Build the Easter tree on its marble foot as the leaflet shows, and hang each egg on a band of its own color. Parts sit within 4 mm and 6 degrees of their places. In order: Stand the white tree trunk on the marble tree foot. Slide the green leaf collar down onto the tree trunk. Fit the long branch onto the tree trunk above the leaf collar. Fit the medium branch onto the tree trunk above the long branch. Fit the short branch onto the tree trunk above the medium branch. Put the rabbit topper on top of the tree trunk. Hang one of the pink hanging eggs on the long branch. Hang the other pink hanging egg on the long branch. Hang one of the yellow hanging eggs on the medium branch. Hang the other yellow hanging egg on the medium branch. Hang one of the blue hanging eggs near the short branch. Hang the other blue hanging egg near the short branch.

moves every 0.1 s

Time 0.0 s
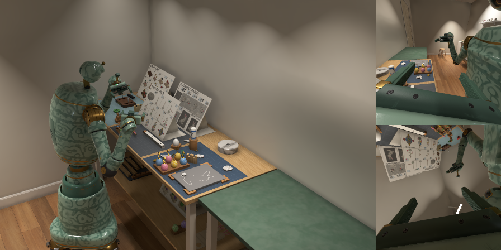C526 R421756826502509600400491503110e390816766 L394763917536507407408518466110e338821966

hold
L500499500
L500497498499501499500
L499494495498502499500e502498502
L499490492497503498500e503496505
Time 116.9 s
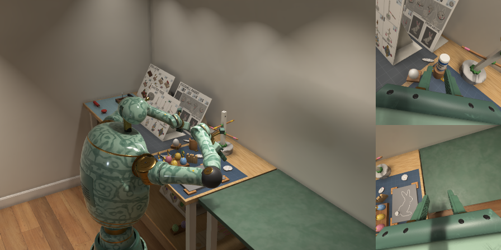C526 R542769716551580531552500414046e523742628 L496802867529557576592505461029e412751844

L450515523500483502497
L451515524500483501496e477503505
L451516525500484502500e477503504
L452516525501484502500e478505503
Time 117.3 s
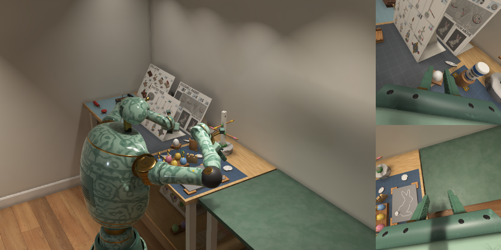C526 R542769715551580531552500414046e523742628 L474808877509558581599507484025e402753846

L452516525501484501500
L453515525501485501500
L454515526501485501500
L455515528501486500500
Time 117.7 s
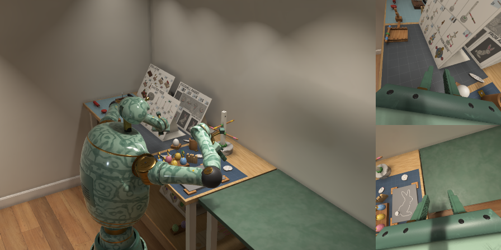C526 R542769716551580531552500414046e523742628 L453815888489557582599508507025e392756847

L456514530502487500500
L458514531501487501500
L459513532501488501500
L459512532501489500500e488501499
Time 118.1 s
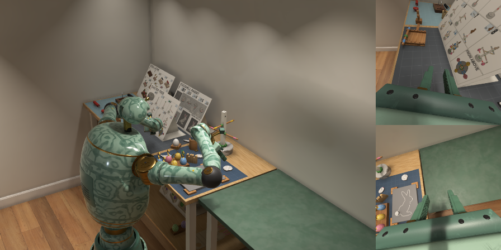C526 R542769716551580531552500414046e523742628 L434821901473555579596509527025e384759846

L459510531500490499500
L457507528500492499500
L455505525500494498500
L453503522500495497500
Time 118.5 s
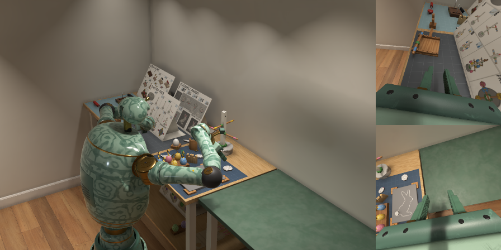C526 R542769716551580531552500414046e523742628 L414825914464555575592507539025e377760845

L452501518500496496500
L454498514500498496500
L460497510500500496500
L471497506500500497500
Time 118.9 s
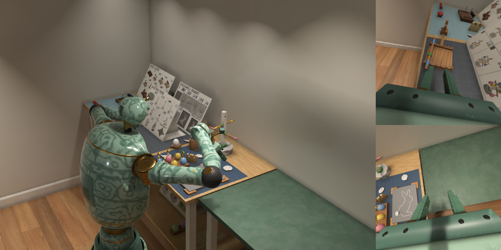C526 R542769716551580531552500414046e523742628 L394825920464558574591502542025e363760841

L483498503500500498500
L492499501
hold
hold
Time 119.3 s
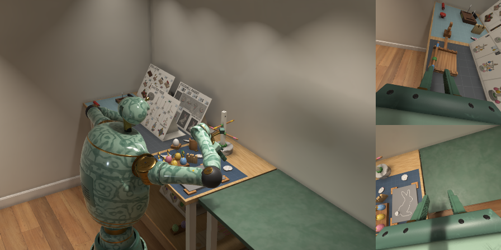C526 R542769716551580531552500414046e523742628 L390825921465558573591500542025e359760839

hold
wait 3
L497504501
L494511502
L490519505
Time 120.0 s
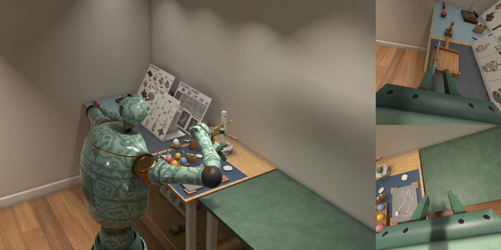C526 R542769716551580531552500414046e523742628 L388828921465558573591500542025e359760839

L488526506500501499500
L490525506
L494520505
L497513503
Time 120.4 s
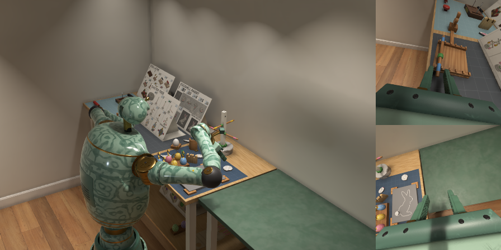C526 R542769716551580531552500414046e523742628 L384838924466558574591500542025e363762841

L498506501
L499502500
L499502500
hold
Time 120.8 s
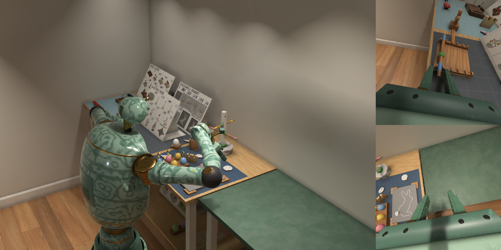C526 R542769716551580531552500414046e523742628 L384840924467558574591500541025e364762841

L500500500
L500499500500500500474
hold
hold
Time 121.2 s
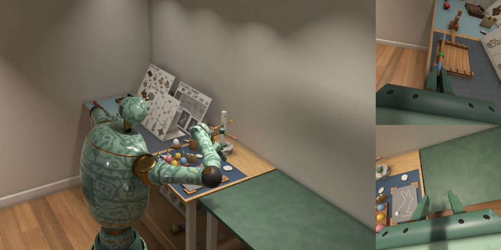C526 R542769716551580531552500414046e523742628 L384840924467558574591500541009e364762841

hold
hold
hold
L500494499
L500487500
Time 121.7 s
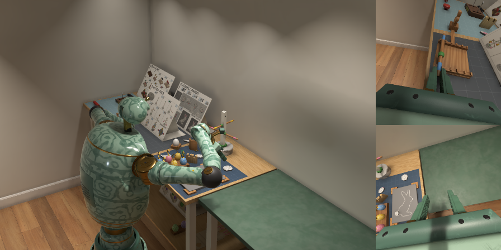C526 R542769716551580531552500414046e523742628 L384839924466558574591500541008e364762841

L504477502500499500500
L509468505500496500500
L516463508500493501500
L523461510501491501500
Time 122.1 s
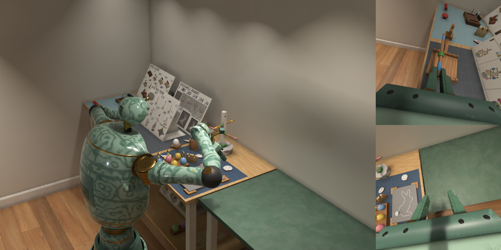C526 R542769715551580531552500414046e523742628 L389824927461558571588500548008e364760841

L525460510501490500500
L525459508501490500500
L524458504502490499500
L524457501503490499500e528487506
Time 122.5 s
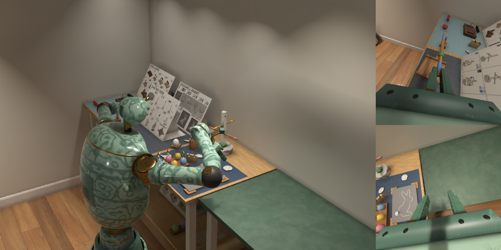C526 R542769716551580531552500414046e523742628 L400806930451557566579497561008e375758845

L523456498504490498500e525487504
L521455495504490497500e521488502
L519457491504490496500
L519456488505490496500
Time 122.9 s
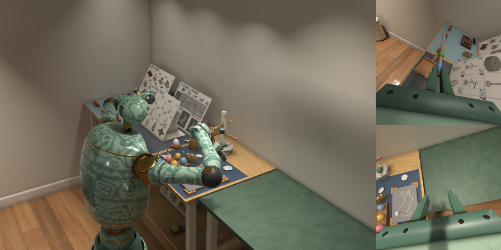C526 R542769716551580531552500414046e523741628 L410786927445556562569489572008e385752846

L518456484506491495500
L516458481507491494500
L513462479507491495500
L510468480506491495500
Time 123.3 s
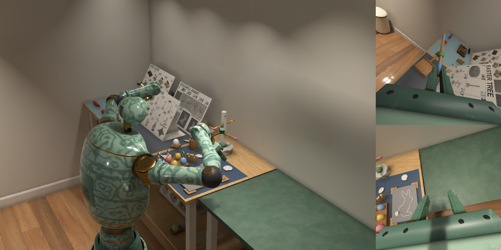C526 R542769715551580531552500414046e523741628 L417769919441554560558476578008e389747846

L507479485504493496500
L504488491503496498500
L501494496
hold
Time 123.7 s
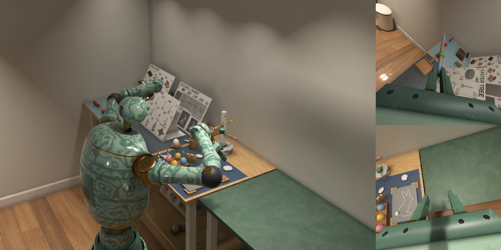C526 R542769716551580531552500414046e523741628 L419764916440554559553471580008e391745846

hold
hold
B500499499
B503497495
B506494490
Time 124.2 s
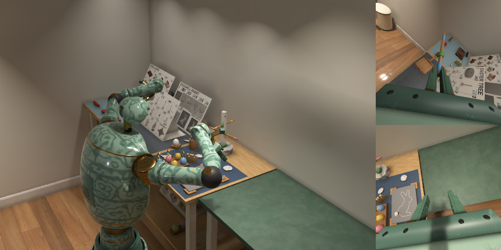C526 R543769714552580531551500414046e523741627 L422764916441554560554471579008e393745846

L502500499 B509490485
B512486480
B514483475
B516480471
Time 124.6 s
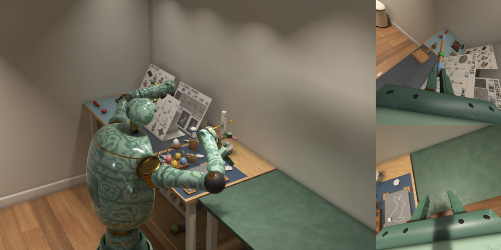C526 R552769702553580527545500411046e526741618 L445764911445554564559471575008e408745844

B519477467
B521475463
B522474460
B523472459
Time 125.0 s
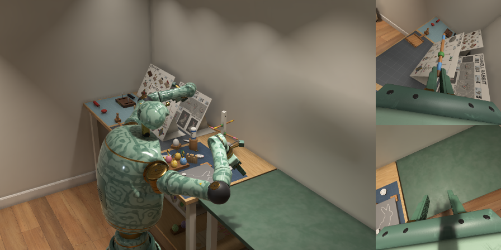C526 R564769680556580521534500406046e528742600 L482764900452554570567471568008e437745838

B524471457
B524471456
B525470456
B525470457
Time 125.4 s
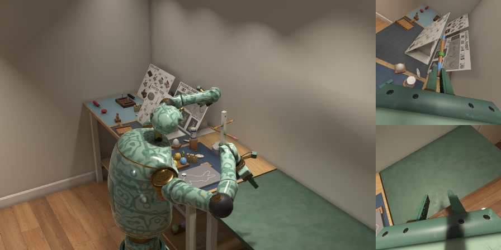C526 R575769652558580513521500402046e529741579 L524764882462554575576471558008e470745826

B523471459
B522473461
B521475463
B519477466
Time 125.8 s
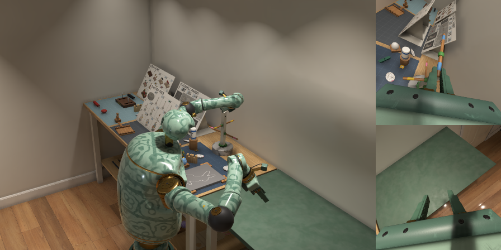C526 R582769627560580506510500400046e527741559 L558764861471554579582471549008e499745812

B517480470
B515483474
B512486479
B509489484
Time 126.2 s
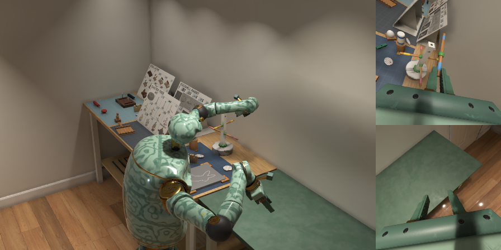C526 R585769611560580502502500400046e525742546 L578764846477554581586471543008e517745800

B506493489
B504496494
hold
hold
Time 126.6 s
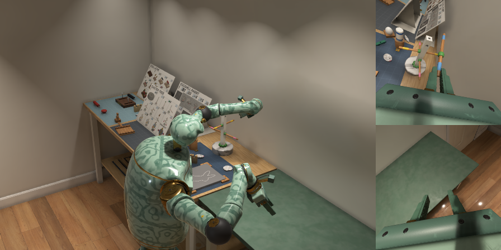C526 R585769608560580501501500400046e524742543 L582764843479554582586471541008e522745797

hold
hold
hold
L500500500500499499500
L501502499501497498500
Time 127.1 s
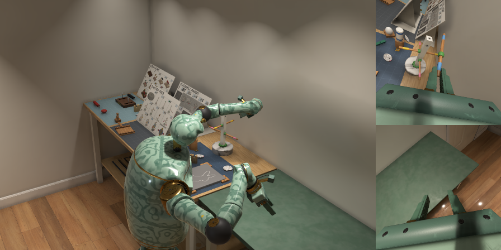C526 R585769608560580501501500400046e524741543 L582764843479554582586471542008e522745797

L506505495501494495500
L511508490502492493500
L513515487503490492500
L513521486503488491500
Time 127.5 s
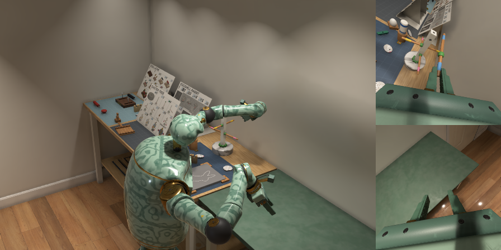C526 R585769608560580501501500400046e524741543 L586768839474553581577461550008e528745793

L508525489503488492500
L502525494503490494500
L498520499502494496500
L497512502501496497500
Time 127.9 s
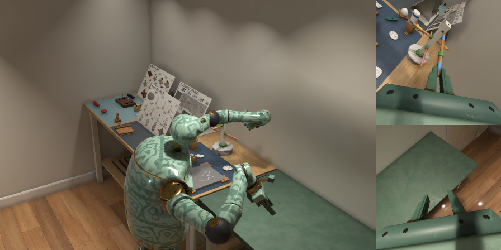C526 R585769608560580501501500400046e524741543 L588779837468551579565451558008e533748790

L497505501
hold
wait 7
L500500500
hold
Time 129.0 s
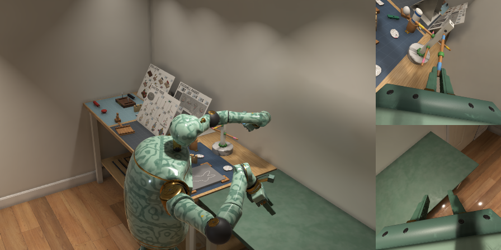C526 R585769608560580501501500400046e524741543 L588780837467552579563450559008e533749790

hold
L500499499
hold
hold
L499500501501500500500
